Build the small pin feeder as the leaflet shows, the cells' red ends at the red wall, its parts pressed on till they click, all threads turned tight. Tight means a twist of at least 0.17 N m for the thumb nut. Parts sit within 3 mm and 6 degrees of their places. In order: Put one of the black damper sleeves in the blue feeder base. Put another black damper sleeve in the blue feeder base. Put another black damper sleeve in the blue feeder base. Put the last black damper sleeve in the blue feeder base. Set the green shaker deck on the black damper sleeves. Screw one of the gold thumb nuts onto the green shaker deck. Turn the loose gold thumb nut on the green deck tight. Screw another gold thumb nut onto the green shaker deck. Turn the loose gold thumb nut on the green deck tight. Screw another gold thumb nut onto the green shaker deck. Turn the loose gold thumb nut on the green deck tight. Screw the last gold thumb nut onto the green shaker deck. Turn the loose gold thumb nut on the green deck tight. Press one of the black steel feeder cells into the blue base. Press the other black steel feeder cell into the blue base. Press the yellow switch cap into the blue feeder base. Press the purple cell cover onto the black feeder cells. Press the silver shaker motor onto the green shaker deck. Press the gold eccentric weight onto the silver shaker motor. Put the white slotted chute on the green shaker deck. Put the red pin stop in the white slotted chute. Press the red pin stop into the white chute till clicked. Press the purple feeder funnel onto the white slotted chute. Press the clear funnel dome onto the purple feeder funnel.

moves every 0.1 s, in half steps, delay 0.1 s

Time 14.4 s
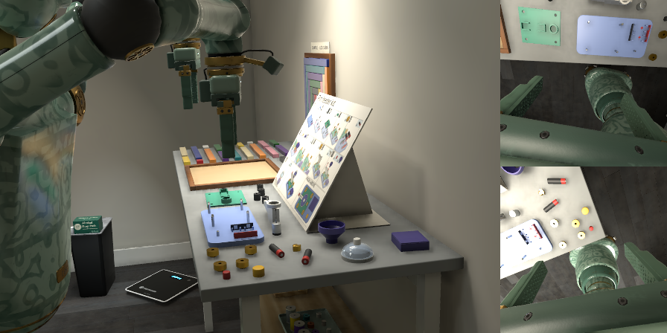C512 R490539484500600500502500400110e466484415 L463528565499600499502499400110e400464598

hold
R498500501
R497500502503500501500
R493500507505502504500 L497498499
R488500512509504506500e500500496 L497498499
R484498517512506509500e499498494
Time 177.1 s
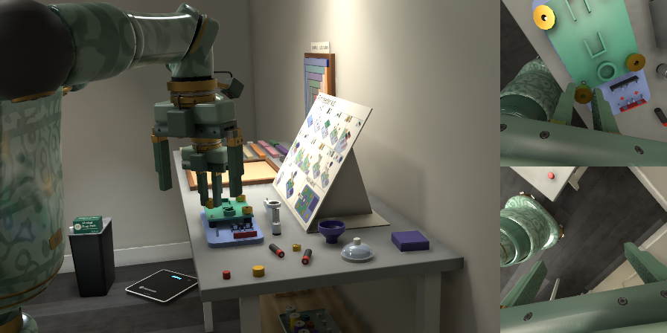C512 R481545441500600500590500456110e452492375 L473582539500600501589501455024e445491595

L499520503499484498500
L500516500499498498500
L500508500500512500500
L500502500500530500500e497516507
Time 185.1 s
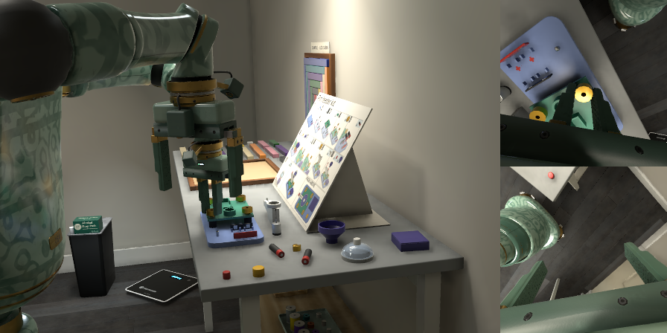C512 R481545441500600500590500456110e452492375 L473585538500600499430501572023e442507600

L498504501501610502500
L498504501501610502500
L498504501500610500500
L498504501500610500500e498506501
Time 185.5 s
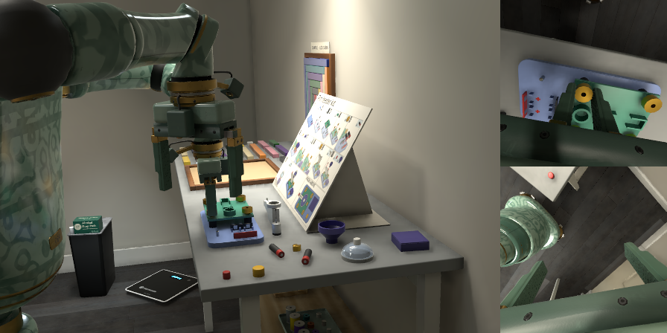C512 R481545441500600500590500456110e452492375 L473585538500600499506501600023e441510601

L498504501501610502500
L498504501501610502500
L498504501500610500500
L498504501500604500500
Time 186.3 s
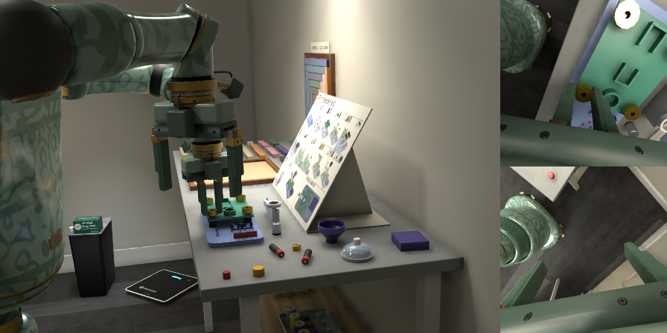C512 R481545441500600500590500456110e452492375 L473586538500600500593500538023e440512601

hold
L498504501501488502510
L498504501501470502506
L498502501500436500500
L500498500499406498500
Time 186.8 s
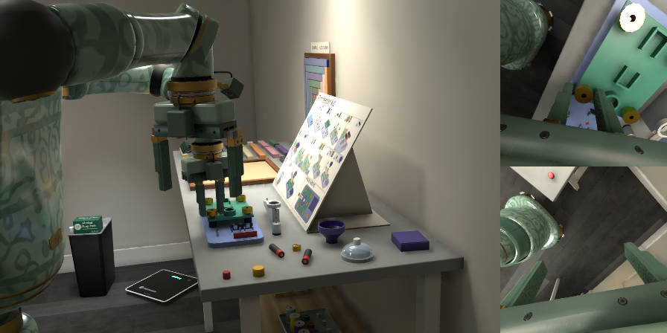C512 R481545441500600500590500456110e452492375 L473586538499600500585501553029e441512601

L500498500499392498500e503484498
L500500500500390500500
L499498498500390500500
L497498499500390500500
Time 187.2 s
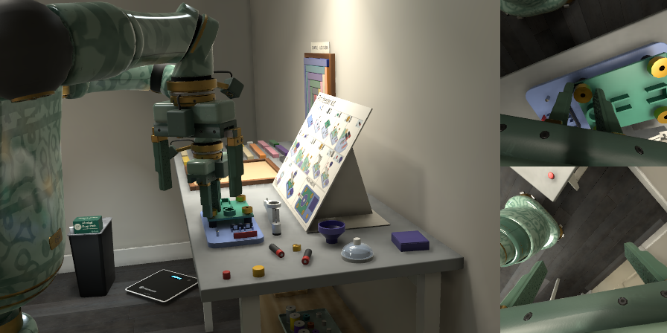C512 R481545441500600500590500456110e452492375 L474586539500600500521500598029e441509600

L500498500500390500500
L500500500500390500500
L500498500499390498500
L499498498499390498500e503484498
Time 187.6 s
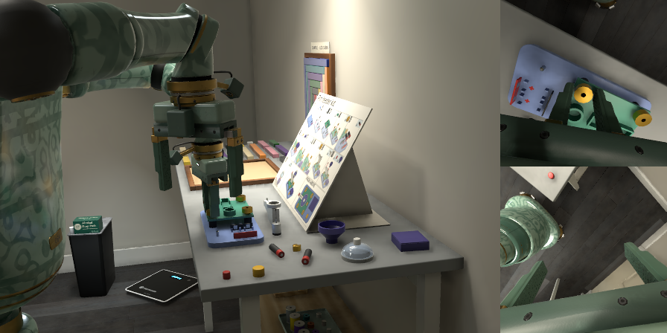C512 R481545441500600500590500456110e452492375 L474586538500600500442500581029e442507600

L497498499500390500500
L500498500500390500500
L500500500500390500500
L500500500500390500500
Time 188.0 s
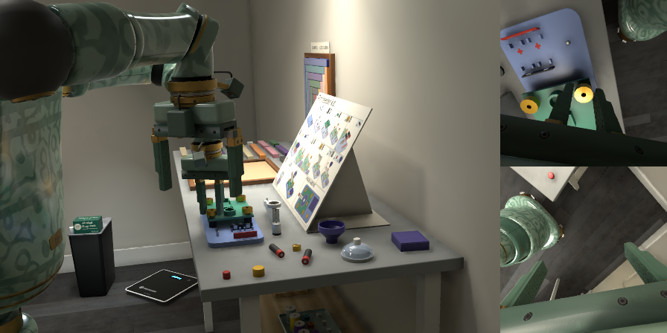C512 R481545441500600500590500456110e452492375 L474586538500600500401500511029e443505599

L500498500499390498500
L498498501499390498500
L498498501498390501500e504482495
L499498498498390501500
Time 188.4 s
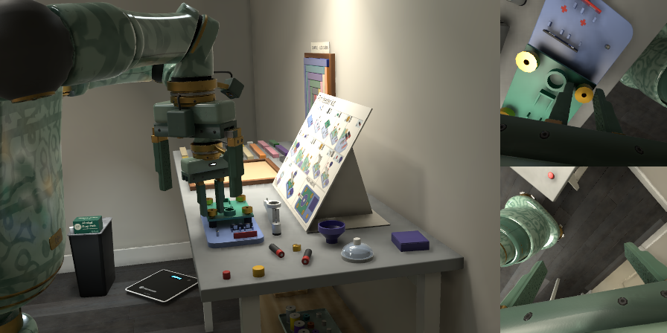C512 R481545441500600500590500456110e452492375 L473586539501600500425501434029e443502598

L499498498500390500500
L497498499500392500500
L500498500499392498500
L500500500499390498500
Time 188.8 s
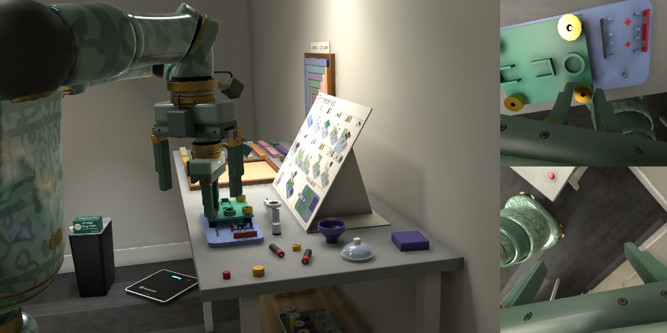C512 R481545441500600500590500456110e452492375 L473586539500600501498501400029e444499597

L500498500500390500500
L498498501498398501500
L497498499500436500500
L497500499500476500500
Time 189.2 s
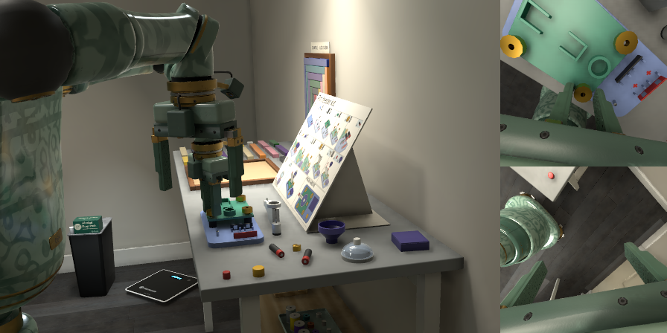C512 R481545441500600500590500456110e452492375 L473586539500600500568501426029e445497596

hold
L500498500
L500498500500504500471
L500498500500514500500
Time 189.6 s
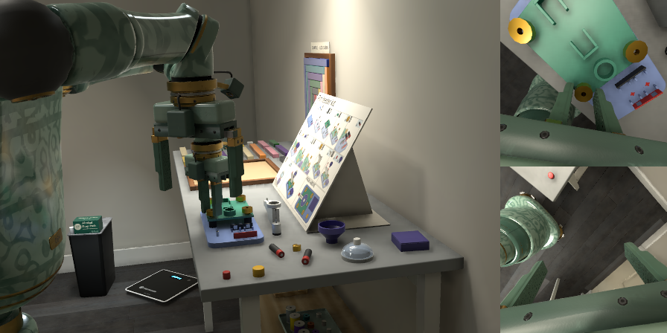C512 R481545441500600500590500456110e452492375 L473585538499600500571501429029e445497596

L500500500500530500500
L500500500500562500500
L500502500500592500500e498506504
L500502500500608500500
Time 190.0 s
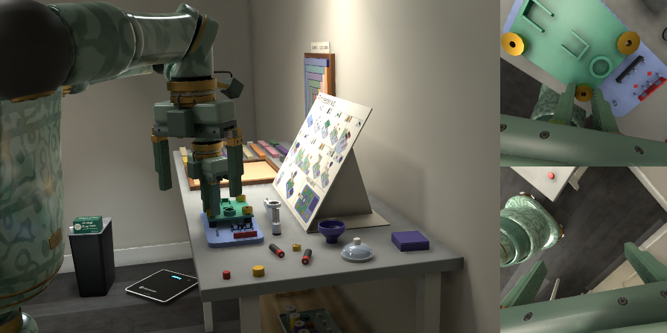C512 R481545441500600500590500456110e452492375 L473585539500600500542501409024e444498597

L500502500502610499500
L500502500500610500500
L500502500500610500500
L500502500502610499500
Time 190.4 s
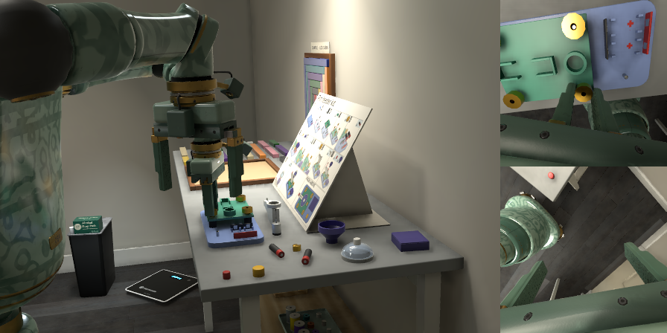C512 R481545441500600500590500456110e452492375 L473585539500600500462500408024e443501598

L500502500502610499500
L500502500502610499500
L500502500502610499500
L500504500502610499500e500508500
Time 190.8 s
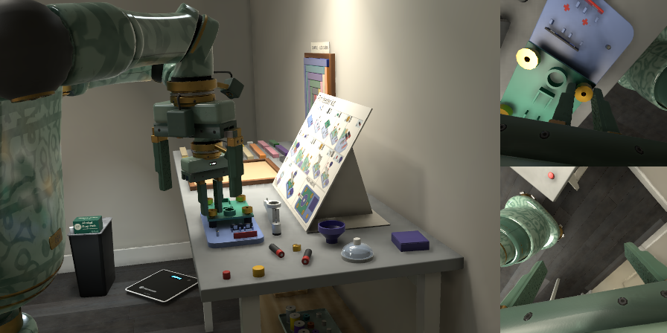C512 R481545441500600500590500456110e452492375 L473586539500600499406500466024e442504599

L500504500502610499500
L500504500502610499500
L500504500500610500500
L500504500500610500500
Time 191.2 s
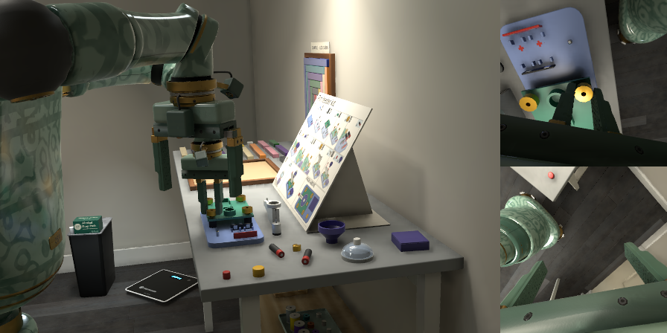C512 R481545441500600500590500456110e452492375 L473586538500600499412500547024e442506600

L498504501500610500500
L498504501502610499500
L498504501503610501500
L498504501501610502500e500506500
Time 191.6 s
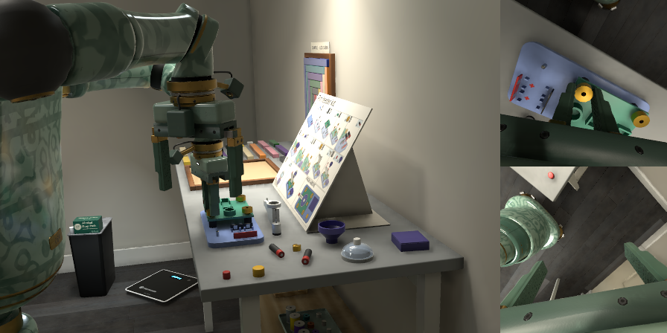C512 R481545441500600500590500456110e452492375 L474586538500600499476501597024e441509600

L498504501501610502500
L498504501503610501500
L498504501502608499500
L498504501500610500500
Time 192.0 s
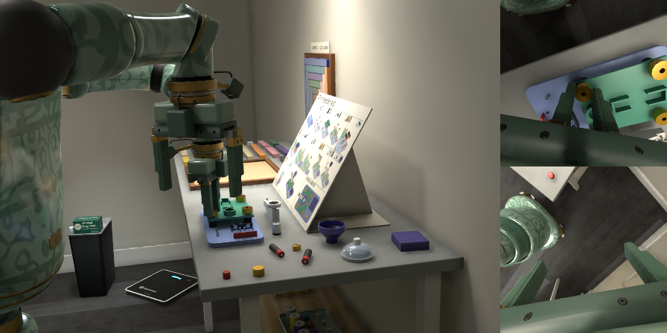C512 R481545441500600500590500456110e452492375 L474586538500600500555501584024e441511601

L498504501501602502500
L498504501503564501500
hold
L499504503500504500500
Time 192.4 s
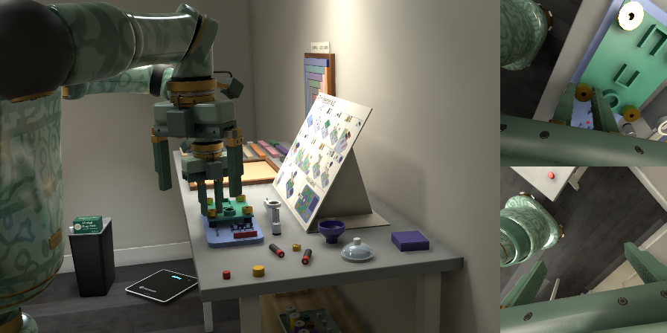C512 R481545441500600500590500456110e452492375 L474586538500600500592500539024e441512600

hold
hold
L498504501500486500510
L498504501500468500505
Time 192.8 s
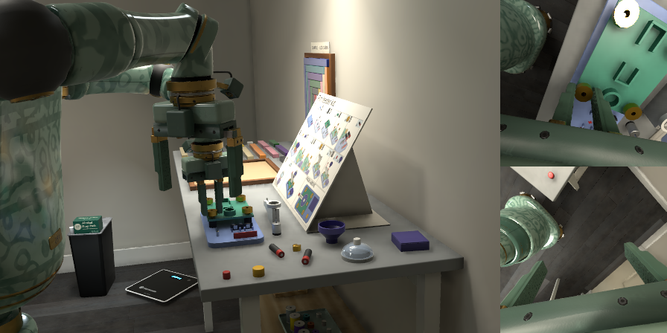C512 R481545441500600500590500456110e452492375 L474586538500600500592500539024e440512601

L498502501500436500500e501490502
L498500501500406500500
L500498500500392500500
L500498500499390498500
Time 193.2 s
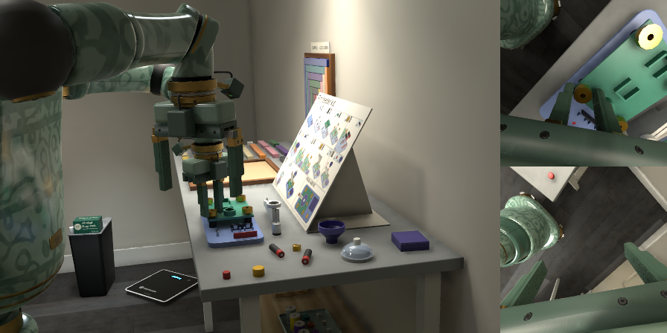C512 R481545441500600500590500456110e452492375 L473586539499600500559501581029e441511600

L500498500499390498500
L497500499500390500500e505484497
L499500498500390500500
L500498500500390500500
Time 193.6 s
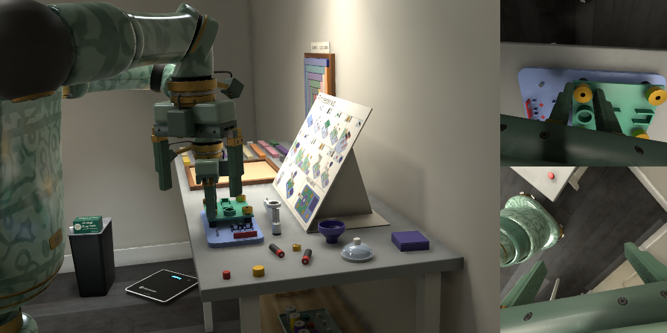C512 R481545441500600500590500456110e452492375 L473586538500600499479501598029e442508600

L500498500500390500500
L498500501500390500500
L499498498500390500500
L499498498499392498500
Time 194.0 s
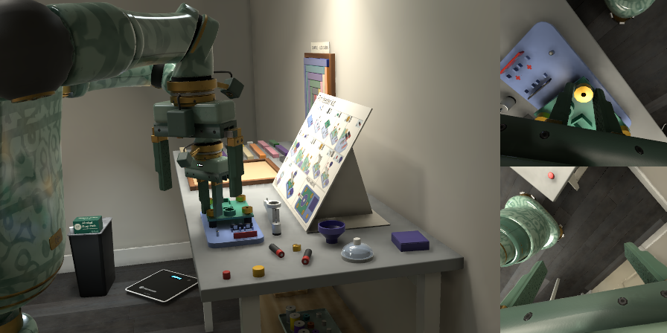C512 R481545441500600500590500456110e452492375 L473586539500600500414500550029e442506600

L500500500499392498500e506482494
L498500501500390500500
L500498500500390500500
L500498500498390501500
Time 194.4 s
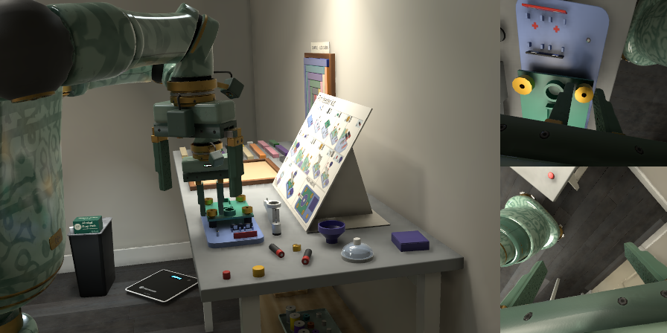C512 R481545441500600500590500456110e452492375 L473586539501600500404501470029e443503599

L497498499498390501500
L499498498499390498500
L500498500499390498500
L498500501500390500500
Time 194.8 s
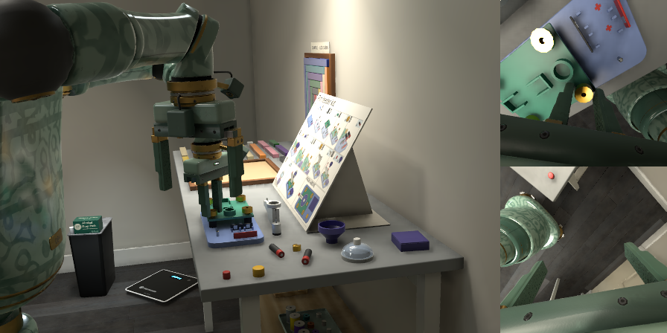C512 R481545441500600500590500456110e452492375 L473586538501600500458500409029e444501598

L500498500500390500500
L499498498500390500500
L499500498497390499500
L498500501499398498500e505484492
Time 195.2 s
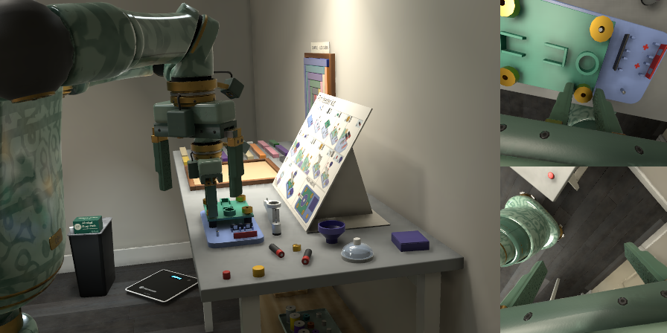C512 R481545441500600500590500456110e452492375 L473586538500600501539501408029e445498597

L498498501500438500500
L499498498500478500500
hold
hold
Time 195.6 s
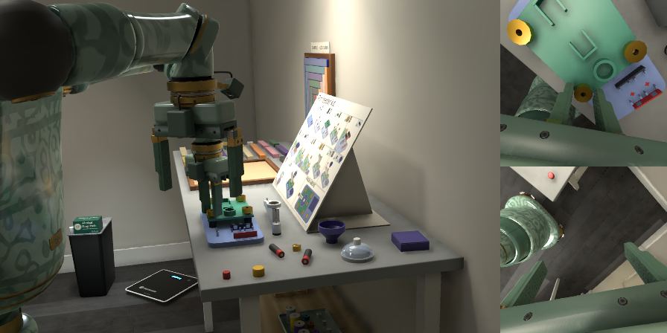C512 R481545441500600500590500456110e452492375 L474586538500600501571500430029e445496596

L498500501500514500471
L498500501500530500500
L500500500500562500500
L500500500500594500500
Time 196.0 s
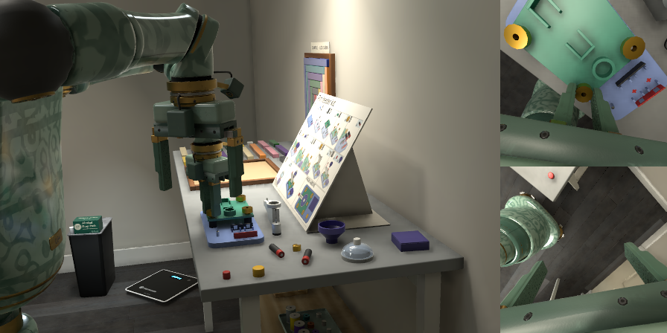C512 R481545441500600500590500456110e452492375 L473586539500600500558500419022e445498597

L500502500501608502500
L500502500501610502500
L500502500500610500500
L500502500502610499500
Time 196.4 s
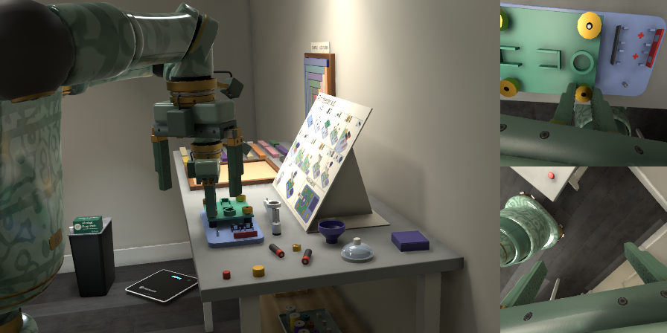C512 R481545441500600500590500456110e452492375 L473586539500600500482500402022e444501598

L500502500502610499500
L500502500502610499500e498508501
L500502500502610499500
L500502500503610501500
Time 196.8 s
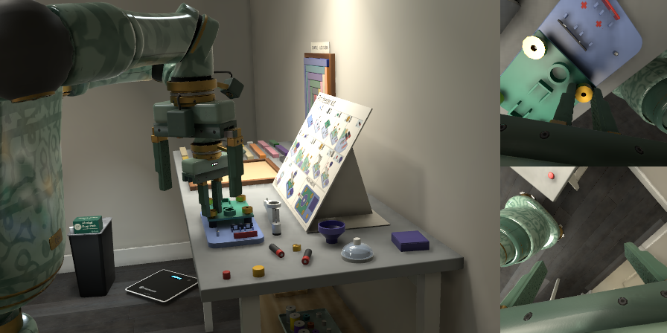C512 R481545441500600500590500456110e452492375 L473586539500600499415500447022e443503599

L500502500503610501500
L500502500502610499500
L500502500500610500500
L498502501500610500500
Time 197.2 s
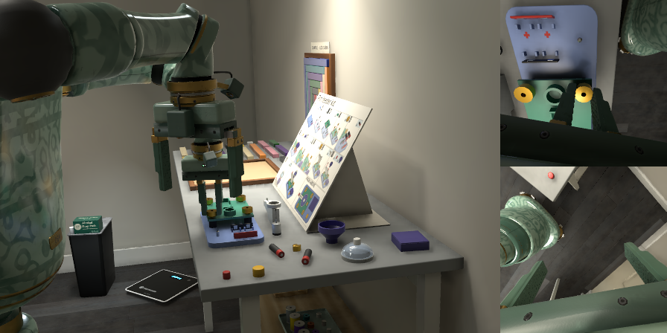C512 R481545441500600500590500456110e452492375 L474586538500600500404500528022e442506600

L498502501500610500500
L498502501500610500500e498506501
L498502501500610500500
L498502501500610500500
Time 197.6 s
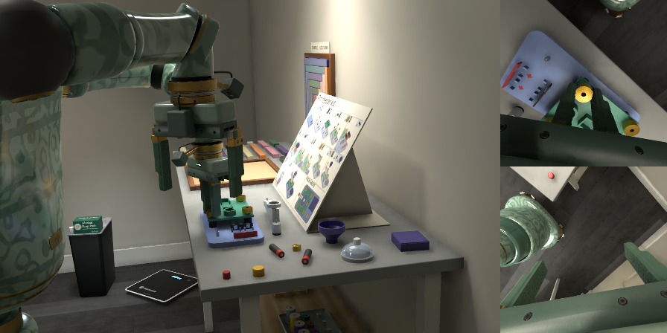C512 R481545441500600500590500456110e452492375 L474586538500600499456501590022e442508600

L498502501502610499500
L498502501503610501500
L498502501501610502500
L497502502501610502500
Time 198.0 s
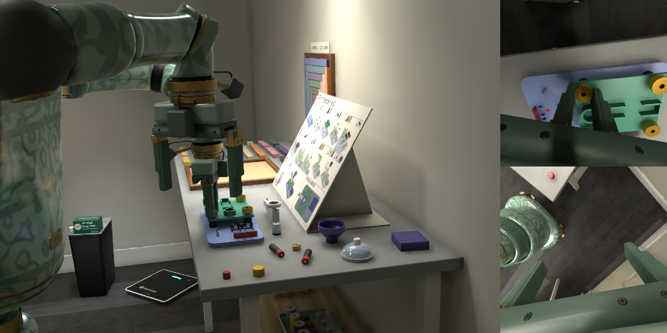C512 R481545441500600500590500456110e452492375 L474586538500600499537501593022e441511600

L497502502501610502500e498506501
L497502502501602502500
L497502502502564499500
hold
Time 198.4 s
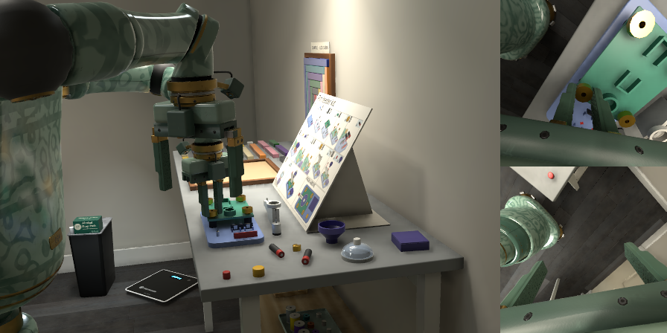C512 R481545441500600500590500456110e452492375 L474586538500600499591501542022e440512601

hold
L498502504501500502500
hold
hold
L498502504501498502510
